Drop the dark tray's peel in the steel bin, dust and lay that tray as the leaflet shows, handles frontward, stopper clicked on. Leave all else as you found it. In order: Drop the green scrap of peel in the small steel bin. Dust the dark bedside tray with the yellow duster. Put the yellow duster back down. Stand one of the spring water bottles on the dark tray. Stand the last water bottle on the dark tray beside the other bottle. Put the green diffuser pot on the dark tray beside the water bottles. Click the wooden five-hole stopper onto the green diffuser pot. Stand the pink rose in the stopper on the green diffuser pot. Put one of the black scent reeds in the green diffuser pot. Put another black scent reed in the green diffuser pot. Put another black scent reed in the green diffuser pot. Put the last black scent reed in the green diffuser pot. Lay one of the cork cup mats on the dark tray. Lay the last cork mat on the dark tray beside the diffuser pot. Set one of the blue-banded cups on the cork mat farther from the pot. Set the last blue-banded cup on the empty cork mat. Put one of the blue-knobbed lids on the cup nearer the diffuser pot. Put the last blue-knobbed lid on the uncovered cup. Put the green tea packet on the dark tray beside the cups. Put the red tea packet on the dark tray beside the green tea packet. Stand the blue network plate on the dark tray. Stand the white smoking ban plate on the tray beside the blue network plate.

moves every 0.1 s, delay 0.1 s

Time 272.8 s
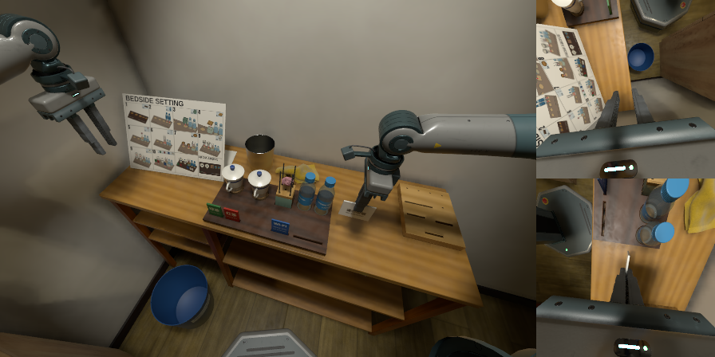C548 R565633339501600500530500596003e642550307 L385599367500600500471500404030e351547290

R437505479e452505546
R438509479e448507545
R443518480
R450526482
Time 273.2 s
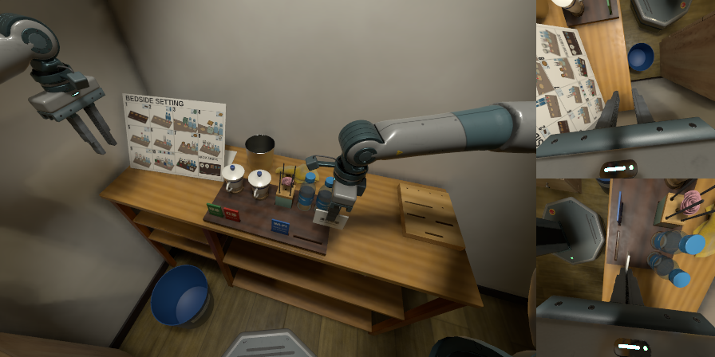C548 R542635332501600500530500596003e627551322 L385599367500600500471500404030e351548290

R466531487
R481529493
R493519496
R499510498
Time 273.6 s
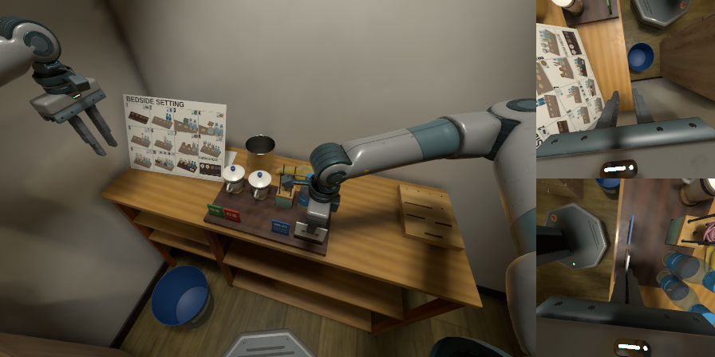C548 R531645328500600500530500596003e614558331 L385600367500600500471500404030e351548290

hold
hold
hold
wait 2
R502499499
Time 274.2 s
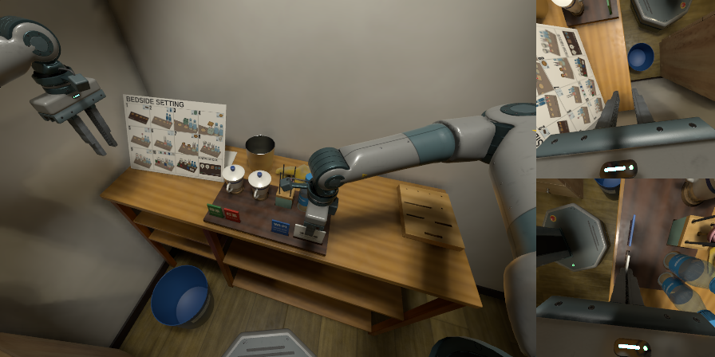C548 R531647328500600500530500596003e613561331 L385600367500600500471500404030e351548290

hold
R502499499
hold
hold
R501500499
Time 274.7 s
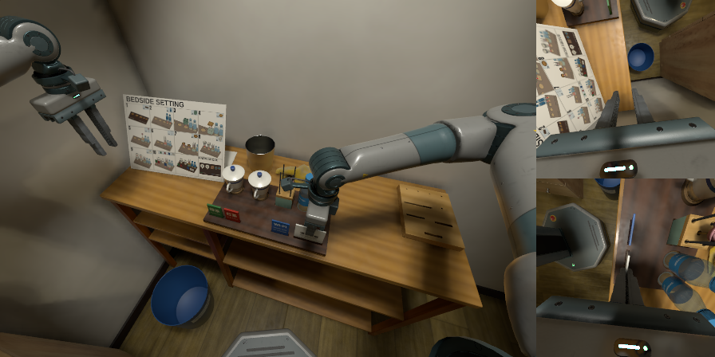C548 R531647328500600500530500596003e614561331 L385600367500600500471500404030e351548290

R502503499
R502505499
R501507499
R501507499
R500507499
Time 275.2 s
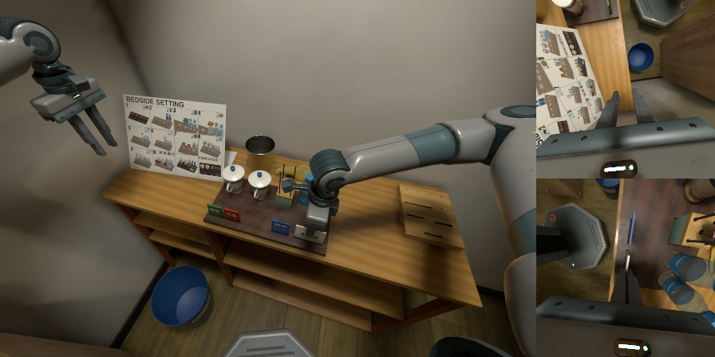C548 R531649328500600500530500596003e614562331 L385600367500600500471500404030e351548290

R501506499
R501507499
R501506499e499501501
hold
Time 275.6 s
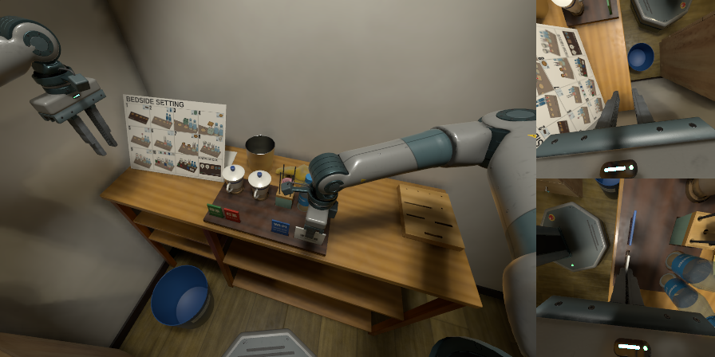C548 R531651328500600500529500596003e614563331 L385600367500600500471500404030e351548290

hold
hold
hold
R501501499500500500513
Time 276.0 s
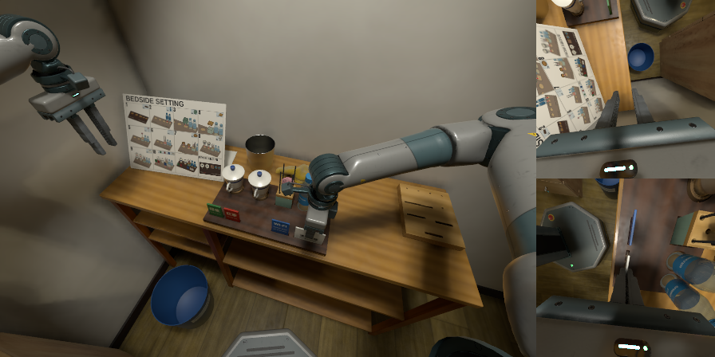C548 R531651328500600500529500596003e613562331 L385599367500600500471500404030e351548290

hold
hold
hold
hold
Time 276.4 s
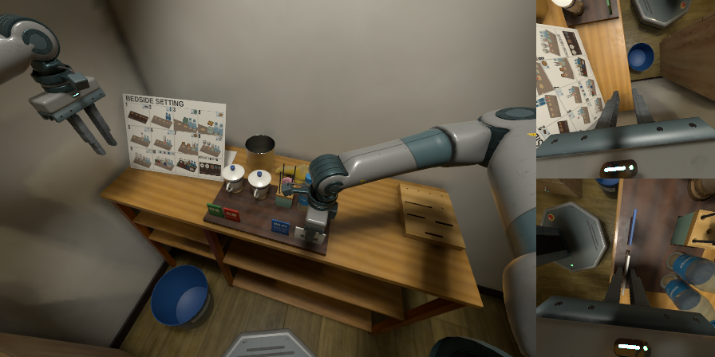C548 R531652328500600500530500596016e613563331 L385599367500600500471500404030e351548290

hold
hold
hold
hold
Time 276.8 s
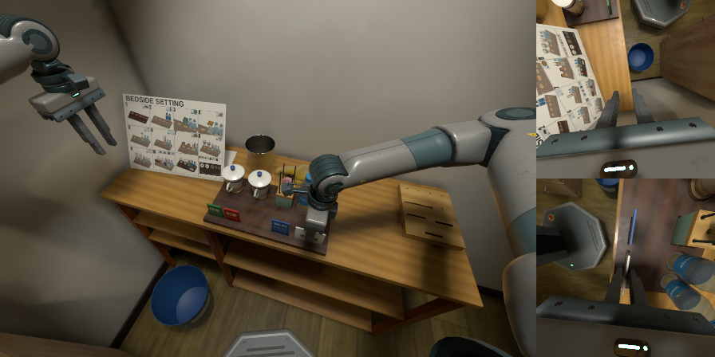C548 R531652328500600500529500596016e613563331 L385599367500600500471500404030e351548290

hold
R500488499500500500534
R501474499
R504456499
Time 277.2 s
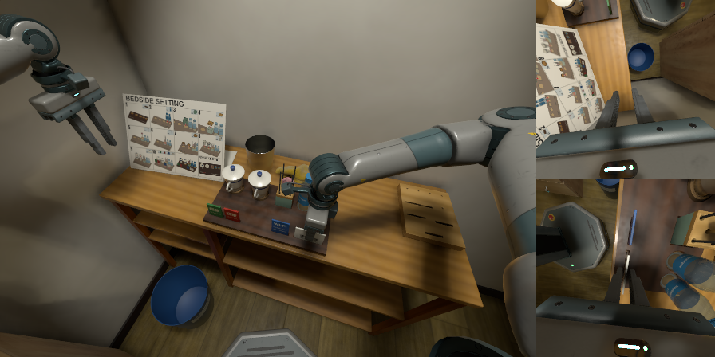C548 R531650328500600500529500596030e613562331 L385599367500600500471500404030e351548290

R509444498
R517437497e518457488
R525436496
R531437496
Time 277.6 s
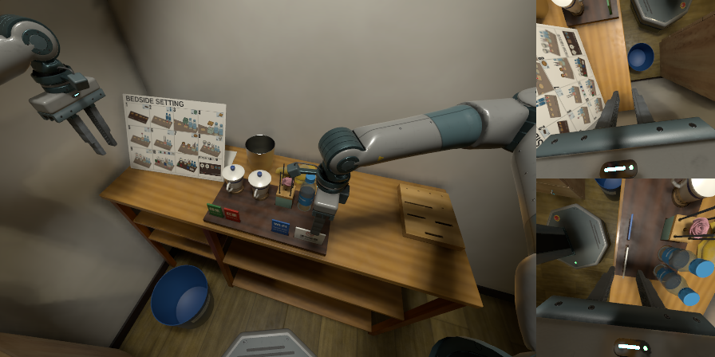C548 R535632328500600500530500596050e617552329 L385599367500600500471500404030e351548290

R535438496
R536439495
R535441496
R529450496e525476471
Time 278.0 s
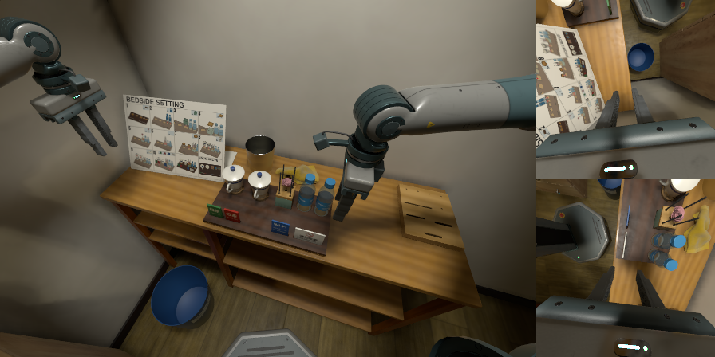C548 R546612327499600500530500596050e629540319 L385600367500600500471500404030e351548290

R522462496e517481478
R513477497
R507488498500500499500
hold
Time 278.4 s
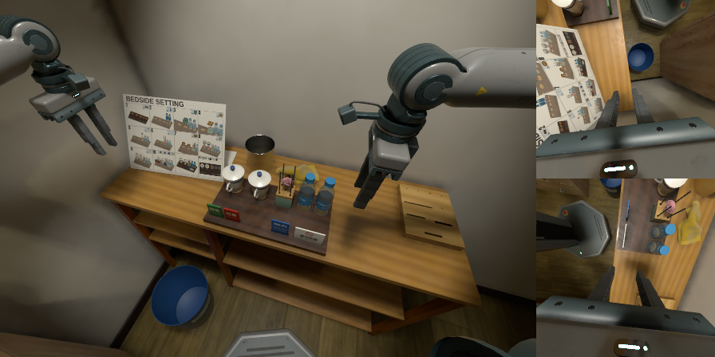C548 R552599326500600500530500596050e636532311 L385599367500600500471500404030e351548290

R501499499
hold
R500500499
hold
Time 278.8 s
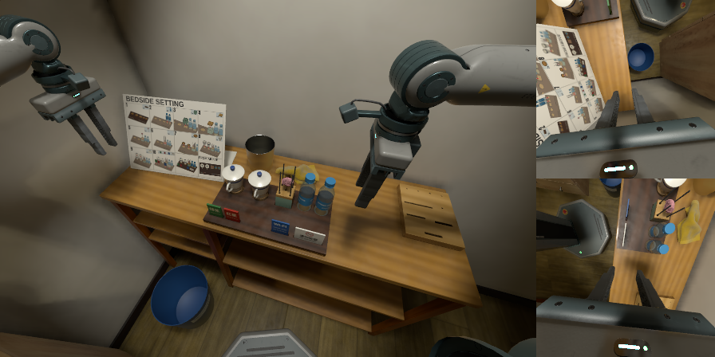C548 R553599326500600500529500596050e636532310 L385599367500600500471500404030e351548290

hold
R500500499
hold
hold
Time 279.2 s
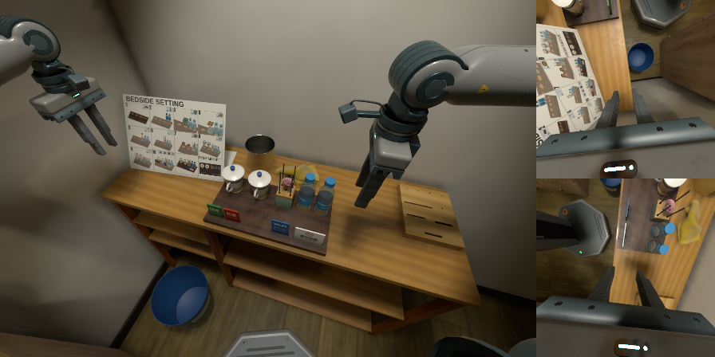C548 R553599326500600500529500596050e636532310 L385599367500600500471500404030e351548290

done
